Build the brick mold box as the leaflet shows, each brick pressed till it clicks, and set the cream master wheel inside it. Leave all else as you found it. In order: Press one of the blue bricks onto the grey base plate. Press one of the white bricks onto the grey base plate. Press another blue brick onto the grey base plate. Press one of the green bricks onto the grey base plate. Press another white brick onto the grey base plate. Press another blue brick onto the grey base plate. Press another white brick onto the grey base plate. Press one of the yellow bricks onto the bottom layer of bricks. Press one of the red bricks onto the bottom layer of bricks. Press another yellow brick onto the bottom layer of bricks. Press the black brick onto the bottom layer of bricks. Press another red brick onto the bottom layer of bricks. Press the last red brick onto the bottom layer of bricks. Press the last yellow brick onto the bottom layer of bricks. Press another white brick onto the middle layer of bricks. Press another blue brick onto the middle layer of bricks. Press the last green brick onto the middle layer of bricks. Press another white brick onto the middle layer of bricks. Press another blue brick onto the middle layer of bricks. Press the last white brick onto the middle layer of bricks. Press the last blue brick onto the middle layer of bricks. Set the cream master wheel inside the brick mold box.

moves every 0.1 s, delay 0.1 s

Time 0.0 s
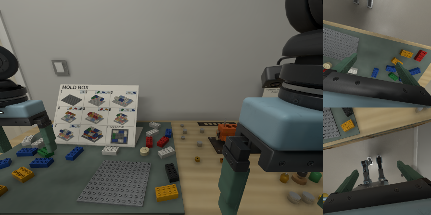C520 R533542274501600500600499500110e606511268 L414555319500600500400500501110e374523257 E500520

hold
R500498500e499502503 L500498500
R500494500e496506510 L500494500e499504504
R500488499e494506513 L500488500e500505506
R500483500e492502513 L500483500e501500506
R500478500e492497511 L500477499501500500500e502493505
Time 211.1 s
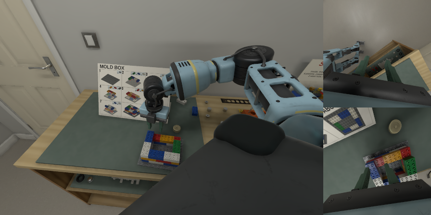C542 R496617343500600499594500465042e568542343 L390564240500600500445500584046e372535169 E463542

R547502532500530499500e540504489
R546501532500529500503e538504487
R546499532500529500500e536503485
R547501531500529500500e532504485
R546501532500530500500e529503485
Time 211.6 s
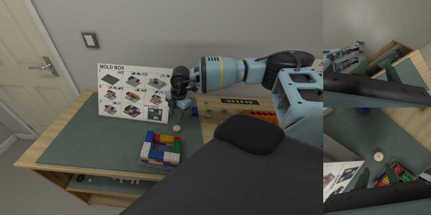C542 R521616360500600499561499421045e590543336 L390564240500600500445500584046e372534169 E463542

R545501533500530500500e523504487
R543501535500531500500e518503489
R540502539500532499500e509502494
R529505545500534499500e495501503
R515506550500535500500e479500513
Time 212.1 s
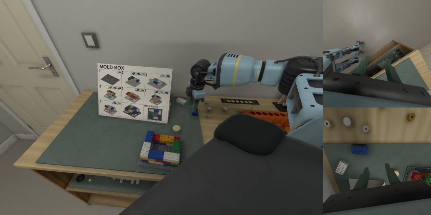C542 R542617377500600499514499401045e601545330 L390564240500600500445500584046e372534169 E463542

R500508553500534500500
R488508552501532500500
R484509545501526499500
R484508539501522499500
R485508534500519500500
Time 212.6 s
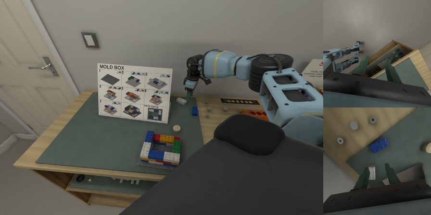C542 R543621403500600499456499410045e582546339 L390564240500600500445500584046e372534169 E463542

R488512527500515500500
R491514519501510500500
R494511510501505500500
hold
hold
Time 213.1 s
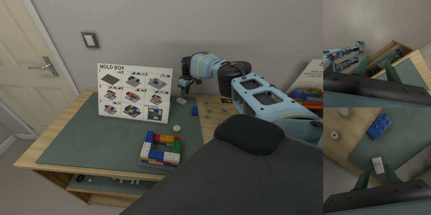C542 R538626415500600500435500424045e560554344 L390564240500600500445500584046e372534169 E463542

hold
R496513501500498499500
R493525503500497499500
R493528502
R498522501501499500500e476519495
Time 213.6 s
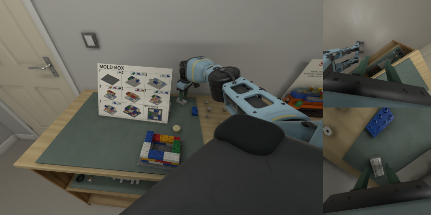C542 R536633416501600500437500422045e554558343 L390564240500600500445500584046e372534169 E463542

R500515499e488512497
R501510498e499505499
R500506498e503502500
R500502500e501500500
Re500500501
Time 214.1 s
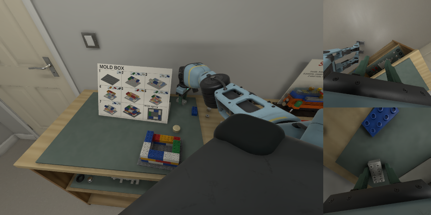C542 R535639416500600501437501422045e548564342 L389565241500600500445500584046e372534169 E463542

R500500500500500500460
R500499500500500500460
R500499500500500500460
hold
hold
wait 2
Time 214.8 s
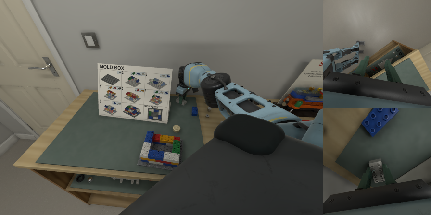C542 R535639416500600500437501422030e549564342 L390564240500600500445500584046e372534169 E463542

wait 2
R500483502
R501467501
R502464495500499500500
R503472487500498500500
R503474484500497500500
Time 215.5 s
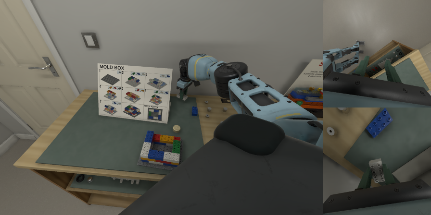C542 R536629416501600501438501422030e558555344 L390564240500600500445500584046e372534169 E463542

R503477480499497500500
R505484472499496500500
R507491464499494500500
R508493457500493501500e546489485
R508495450500492501500e545491482
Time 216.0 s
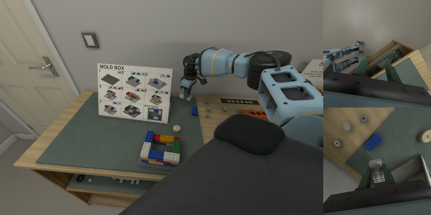C542 R538619402501600501444501417030e580544340 L390565240500600500445500584046e372534169 E463542

R504497445499491500500
R497498443499491500500
R487499446499490500500
R477499449499490500500
R467499454499490499500
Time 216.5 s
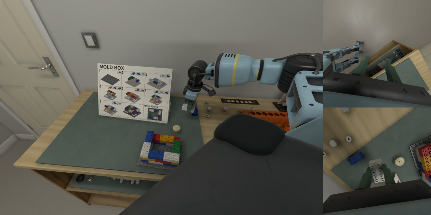C542 R537616372500600501459501409030e599543331 L390564240500600500445500584046e372534169 E463542

R460500459499491500500
R456500463499491500500e475493514
R455501464499491500500e468491516
R456500464500492500500
R456500463500492500500
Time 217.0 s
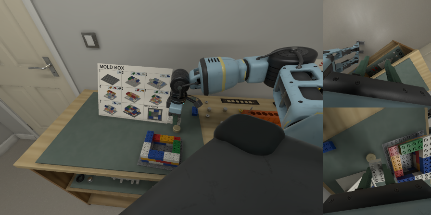C542 R515616351501600500475500403030e590540336 L390564240500600500445500584046e372534169 E463542

R463503469500493501500
R475511479499495501500
R488512490
R496506497500499500500
hold
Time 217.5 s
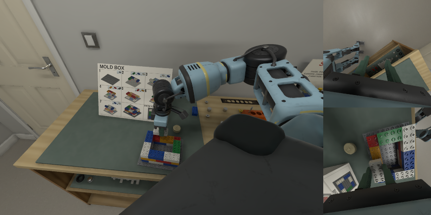C542 R501620339500600500484500401030e575541341 L390564240500600500445500584046e372534169 E463542

hold
hold
R501506499
R501512498
R500515498e496503501
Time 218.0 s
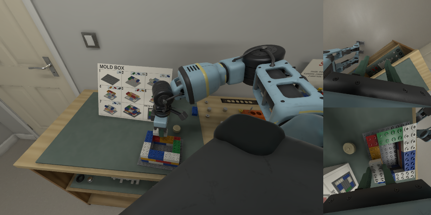C542 R501621339500600500484500401030e575541342 L390564240500600500445500584046e372534169 E463542

R499513500
R499508500
hold
hold
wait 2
R499500501499500501500
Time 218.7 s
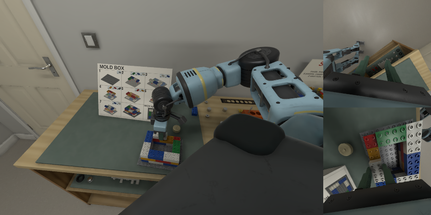C542 R501626338500600500484500401030e573543342 L389565241500600500445500584046e372534169 E463542

R499502501
R500504500
R500507499500500499500
R500509500
R500514500500500499500
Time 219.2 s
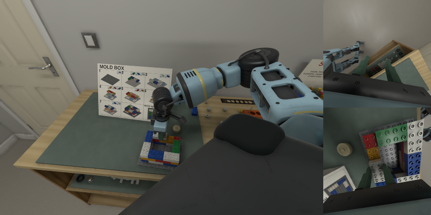C542 R501627339500600499484499401030e573543342 L389565241500600500445500584046e372534169 E463542

R501519500500500498500
R501517500
R501517500
R501517500499500499500
hold
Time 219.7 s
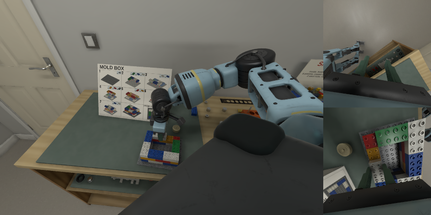C542 R500628339501600500484500401031e571544343 L389565241500600500445500584046e371535170 E463542

R501516500
R500509500499500501500
R500502500499500502511
R500500500
hold
hold
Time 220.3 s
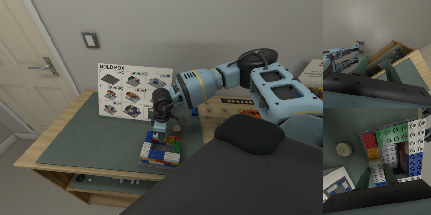C542 R501628338500600499484499401041e573544342 L390565240500600500445500584046e372534169 E463542

hold
hold
hold
R501485500
R504471503500497500500e509485497
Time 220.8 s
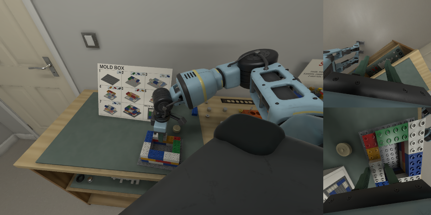C542 R501628338499600499484499401041e573544342 L390564240500600500445500584046e372534169 E463542

R514472514501488500500
R526485525500478500500
R534496534500471500500
R537503539500468499500
R538505539501466499500
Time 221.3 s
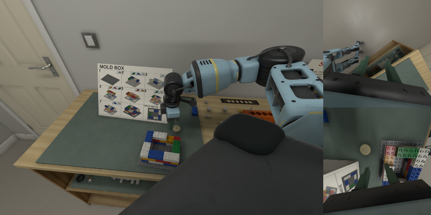C542 R512618350499600499518500402041e584541338 L389565241500600500445500584046e372534169 E463542

R538506539501466500503
R538506539501466500500e518502491
R538505539501466499500
R538505540501465499500
R539506539501465500500
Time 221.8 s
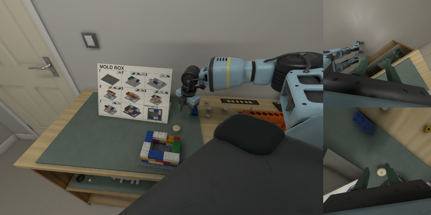C542 R533621371500600500572500431044e596543333 L390564241500600500445500584046e372534169 E463542

R538506539501466500500
R536505537501468500500
R527509528500475499500
R516512517500484499500
R507509508
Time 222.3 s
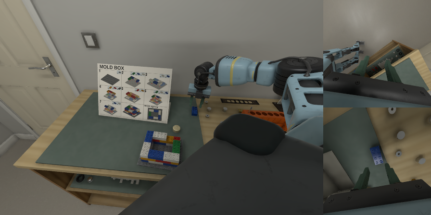C542 R550625389500600499597500477044e598545332 L389564240500600500445500584046e372534169 E463542

R502503502501498500500
hold
hold
R499513499
R499525499e492503505
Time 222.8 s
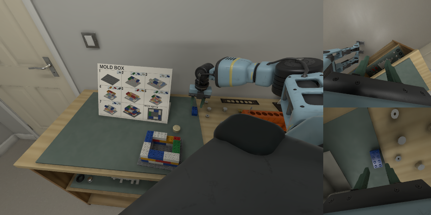C542 R551626390500600500598501481044e597546332 L389565241500600500445500584046e372534169 E463542

R500528499
R500522500500499500500
R500516499
R500510500
hold
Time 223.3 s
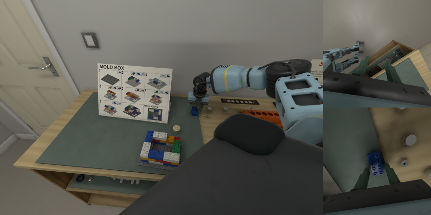C542 R551638389500600500598500482044e594549334 L390564240500600500445500584046e372534169 E463542

R500502500
hold
R500500500500500500460
R500500500500500500460
R500500500500500500461
hold
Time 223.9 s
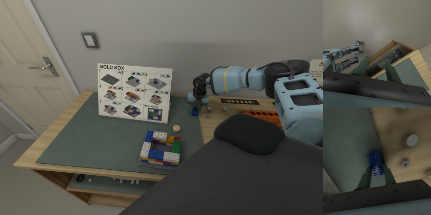C542 R551639390500600500598500482032e593549335 L390564240500600500445500584046e372534169 E463542

hold
hold
R500483499
R499466498500502500500
R494456492500507500500
R488456483500514500500
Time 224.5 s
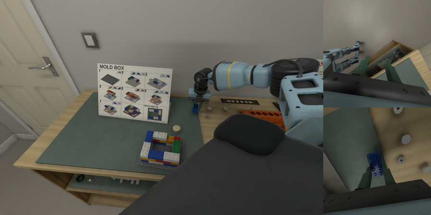C542 R551630389500600500598500479031e596547333 L390564240500600500445500584046e372534169 E463542

R479465472499523500500
R473478463499531500500
R469491458499535500500e503495498
R468497457499537500500e498495501
R467500456499537500500e494496504
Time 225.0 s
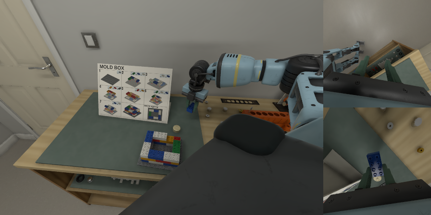C542 R538616371500600500576500435031e601543330 L390564240500600500445500584046e372534169 E463542

R467501456499537500500
R468502456499537500500
R467499457500537501500
R468500456500537501500
R469501459499536500500e475495512
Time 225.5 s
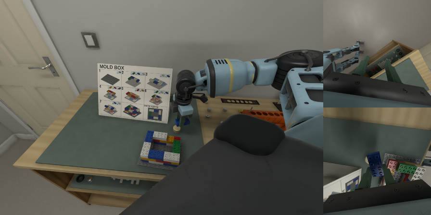C542 R520616348500600500518500402031e595541333 L390564240500600500445500584046e372534169 E463542

R477507470499527500500e478496510
R487512482499516500500
R495510492499507501500
hold
R500500500
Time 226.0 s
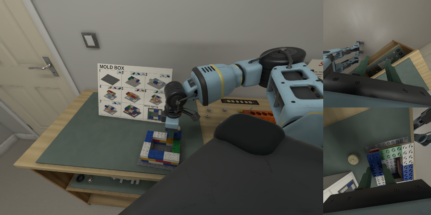C542 R512620336500600499484499401030e585541338 L389565241500600500445500584046e372534169 E463542

hold
R500501500
R500506501501500499500
R500511502
R499513501
R499513500
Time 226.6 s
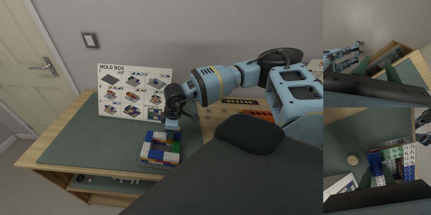C542 R512622337501600500484500401030e584542339 L389565241500600500445500584046e372534169 E463542

R500509499
R500503500
hold
hold
R500502500500499500500
R499505500500499501500
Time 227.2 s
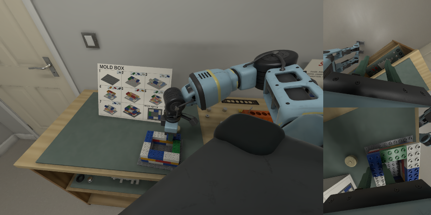C542 R511626337500600500484500401030e583544339 L389565241500600500445500584046e372534169 E463542

R499507500500499502500
R499509500500500503500
R500515500500500503500
R500518500500500503500
R500517500
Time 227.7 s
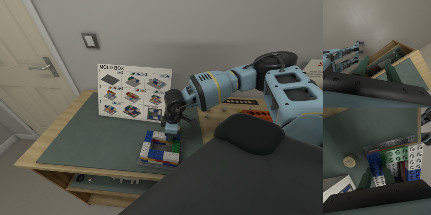C542 R511628337498600501485500401031e584545339 L389565241500600500445500584046e372534170 E463542

hold
R500517500
hold
R500515500
R500508500499499498500
R500501500499499496511
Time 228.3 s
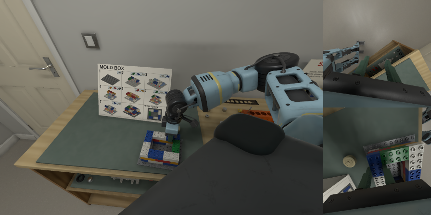C542 R511628337496600501484500401030e585545339 L389565241500600500445500584046e372535170 E463542

R500500500
hold
hold
hold
hold
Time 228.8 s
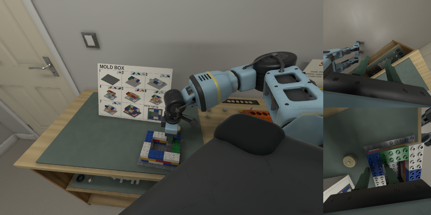C542 R511628337499600500485500401041e584545339 L390564241500600500445500584046e372534169 E463542

R500500500
hold
hold
R500485500e502491499
R501472502500499500503
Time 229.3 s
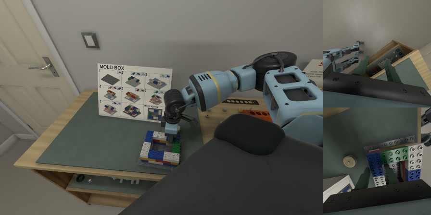C542 R511627337500600500485500401041e584545339 L389565241500600500445500584046e372534169 E463542

R503472506500493500500
R506481510499487499500
R506490515500483499500
R507497516500482500504
R507501516500482500500
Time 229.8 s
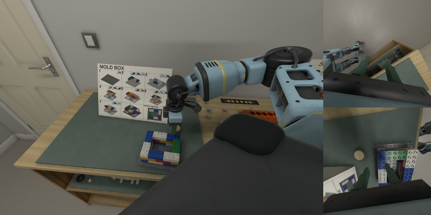C542 R513616341500600500502500400044e587540337 L389565241500600500445500584046e372534169 E463542

R507501516500482500500
R507500516500482500500
R507500516500482500505
R507501516500482499500
R507502516501482499500e503498499
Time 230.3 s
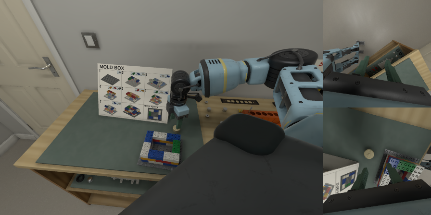C542 R517616350500600500538500407053e591541336 L389565241500600500445500584046e372534169 E463542

R507507515501482500500e500499500
R507514514500483500500
R505519510500489500500
R502521506500494500503
R500514502
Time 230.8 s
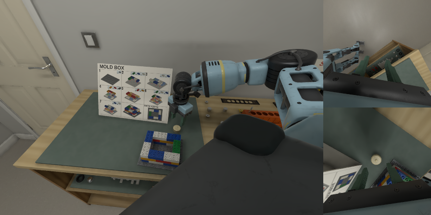C542 R521622357500600500561500421053e591542336 L390564240500600500445500584046e372534169 E463542

hold
R500500500
hold
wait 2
R501512501
R502524502501499500500
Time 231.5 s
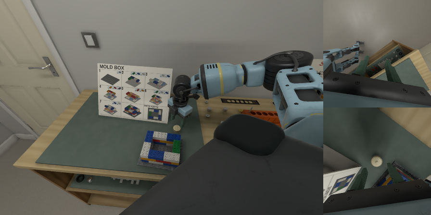C542 R521625357500600500562500422056e590543336 L390564240500600500445500584046e372534169 E463542

R502530501
R500528501
R500521500
R500512500
R500505500
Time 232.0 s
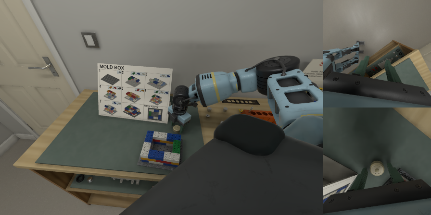C542 R521638357500600500563500422056e587548337 L390564240500600500445500584046e372534169 E463542

hold
hold
R500500500500500500460
R500500500500500500460
R500500500500500500460
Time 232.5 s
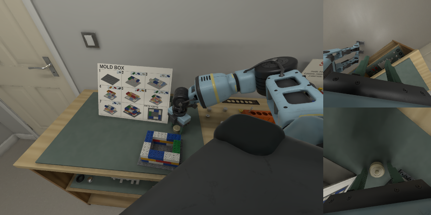C542 R521639358500600501563500422050e587548338 L390564240500600500445500584046e372534169 E463542

R500500500500500500460
R500500500500500500490
R500500500500500500490
R500500500500500500490
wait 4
R500483500
R499466498500499500500e509486496
R495455491500495500500e508482496
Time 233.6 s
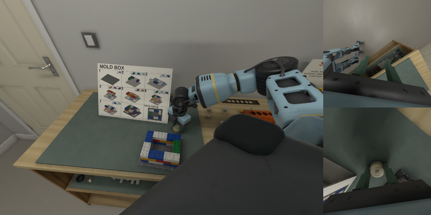C542 R522637357500600501563500422038e588547337 L390564240500600500445500584046e372534169 E463542

R491455484499490500500
R486465477499485500500
R483478473500482500500
R481489471500481499500
R481495470500481499500
